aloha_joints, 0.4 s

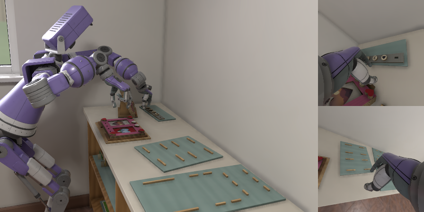R joints 127 94 -73 135 75 -89 58, 401 -360 252, 0 0 -100, 94 -34 0, 27, tips 15 18 125, 15 76 126, 6 43 74, -10 40 66. L joints 130 22 -121 80 70 -82 110, 622 173 79, -7 6 -100, -65 -76 0, 22, tips 15 -21 124, 15 -73 125, 6 -44 74, -10 -40 66. Torso joints 383. Base. Camera 240 -1713 661, 23 93 -29, 97 -23 4
[2.276, 0.382, -2.106, 1.401, 1.217, -1.425, 1.927, 0.23, 0.015, -0.021, 0.124, 0.015, -0.073, 0.125, 0.006, -0.044, 0.074, -0.010, -0.040, 0.066, 2.212, 1.638, -1.269, 2.352, 1.304, -1.548, 1.020, 0.28, 0.015, 0.018, 0.125, 0.015, 0.076, 0.126, 0.006, 0.043, 0.074, -0.010, 0.040, 0.066, 0.383, 0.000, 0.000, 0.000]

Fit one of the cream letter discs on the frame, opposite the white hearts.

[2.283, 0.592, -2.133, 1.384, 1.134, -1.218, 1.728, 0.23, 0.015, -0.020, 0.124, 0.015, -0.073, 0.125, 0.006, -0.044, 0.074, -0.010, -0.040, 0.066, 2.209, 1.639, -1.272, 2.353, 1.300, -1.545, 1.021, 0.29, 0.015, 0.018, 0.125, 0.015, 0.076, 0.126, 0.006, 0.043, 0.074, -0.010, 0.040, 0.066, 0.384, 0.000, 0.000, 0.000]
